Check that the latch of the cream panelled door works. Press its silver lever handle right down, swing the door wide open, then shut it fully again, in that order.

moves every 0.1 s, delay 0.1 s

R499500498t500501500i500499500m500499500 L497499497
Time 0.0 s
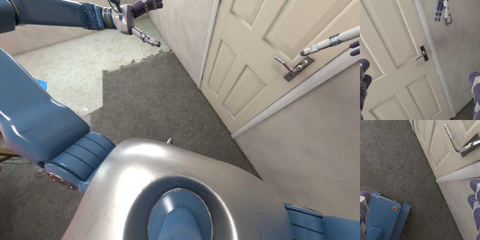C567 R607560330497592540600500509126t500425646i512574647m488574647e581495225 L479565373600506496494540409126t500575645i512426647m488426647e399525301

R500501501501500500500t500512500i500488500m500488500 L494498499
R499506507502498499500
R499513515503497497500t500511499i500489499m500489499
R499520523505496496500t500507499i500490499m500490499
R498528530507494495500t500506500i500489500m500489500 L497500498
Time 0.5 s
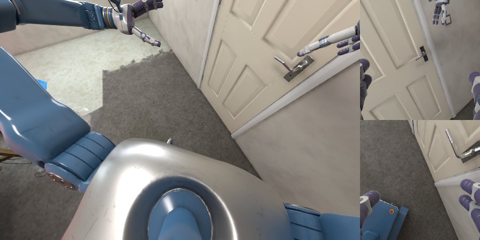C567 R607564336498591542599496512105t500438646i512560647m488560647e581495229 L479565374600506497494540408126t500575645i512426647m488426647e399525301

R497533535510492493500t500506500i500488500m500488500
R496533534511492491500t500506500i500488500m500488500
R495529530511494490500t500507500i500488500m500488500
R496523522510496492500t500508500i500488500m500488500
R497516513508497494500t500509500i500488500m500488500
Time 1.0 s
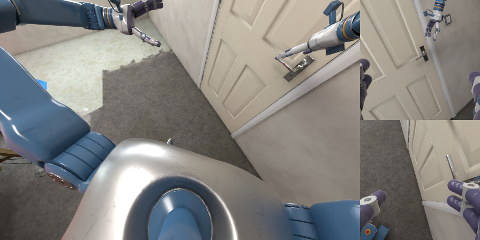C567 R605581355505582557595478523075t500449646i512541647m488541647e578499245 L479566374600506497494539408126t500575645i512426647m488426647e399525301

R499508505505498496500t500509500i500488500m500488500
Rt500509500i500489500m500489500
Rt500509500i500495500m500495500
Rt500511500i500496500m500496500
Rt500512500
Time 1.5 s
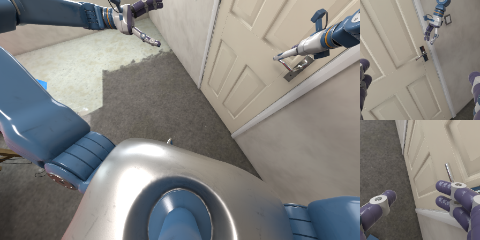C567 R605584357507579561594474524051t500461646i512529647m488529647e577500247 L479565374600506497494540408126t500575645i512426647m488426647e399525301

R500499498t500503499i500496499m500496499
Rt500511497i500489497m500489497
R500498496t500504499i500497499m500497499
Rt500513498i500493499m500493499
Rt500499502i500505502m500505502
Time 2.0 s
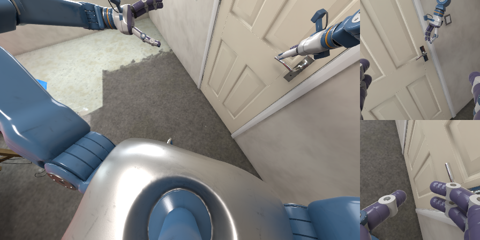C567 R605584357506579561594474524031t500474644i512521645m488521645e577499247 L479566374600506497494539408126t500575645i512426647m488426647e399525301

hold
Ri500506501m500506501
hold
R501500503501500499500t500499500
R502502513504499496500
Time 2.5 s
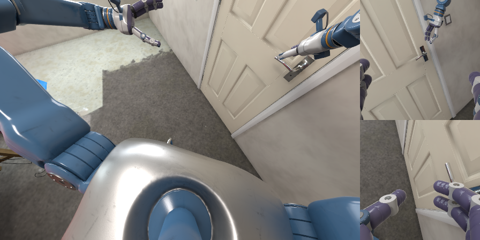C567 R605584357507579561594474524036t500473646i512526646m488526646e577499247 L479566374600506497494539408126t500575645i512426647m488426647e399525301

R504505525509498492500
R507509536512498487500 L497499498
R510516540512499481500
R514523536512501476500
R518524531510504472500
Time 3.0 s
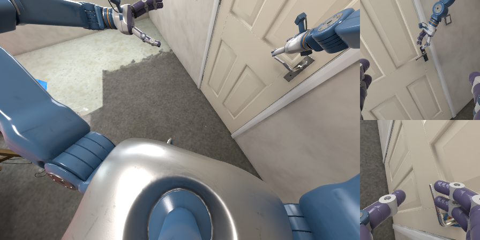C567 R611590376525562574582445519037t500472646i512527646m488527646e573508263 L479565374600506497494539408126t500575645i512426647m488426647e399525301

R520526523506508469500
R520532510500511468500
R516535498495512471500
R512533490492513475500
R507527485491512480500
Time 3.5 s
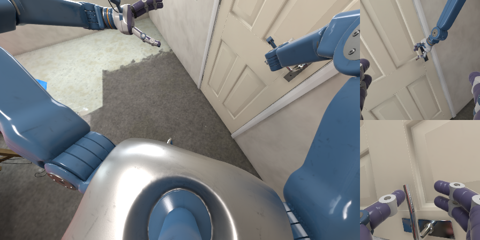C567 R620604383561542567549414510037t500472646i512527646m488527646e566522280 L479566374600506497494539408126t500575645i512426647m488426647e399525301

R503521484492509486500
R501511489496505493500
R500503494499502497500
hold
hold
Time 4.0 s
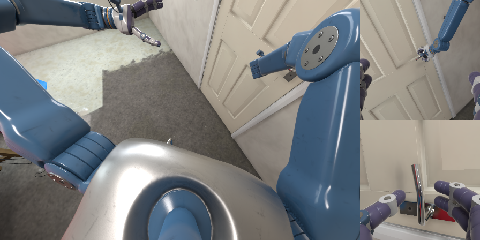C567 R622611379574536556535407514037t500472646i512527646m488527646e561531286 L479565374600506497494539408126t500575645i512426647m488426647e399525301

R504503500498500499500
R510507504497500497500
R517511507496500495500
R521513509495500494500
R520512509495500494500
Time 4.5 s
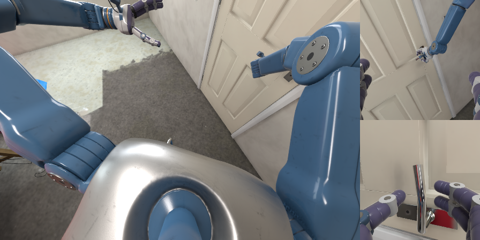C567 R628615382576535554530406519037t500472646i512527646m488527646e565536288 L479565374600506497494539408126t500575645i512426647m488426647e399525301

R518510508496499494500t500506500i500495500m500495500
R515508506497499495500
R512508504496499495500
R510510501496499495500t500506500i500495500m500495500
R507512498496499495500t500505500i500496500m500496500
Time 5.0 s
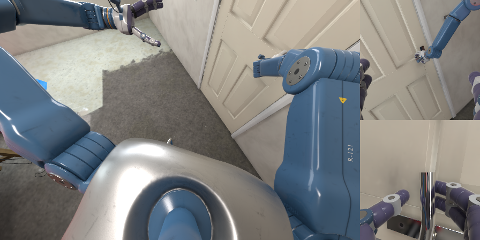C567 R637621387579532552521406527027t500478646i512522646m488522646e571549292 L479565374600506497494540408126t500575645i512426647m488426647e399525301

R505515495494500494500t500506500i500496500m500496500
R504517493492500493500t500506500i500496500m500496500
R503518490491500492500t500505500i500496500m500496500
R503519487489500491500t500505500i500501500m500496500
R504517485489500490500t500505500i500501500m500501500
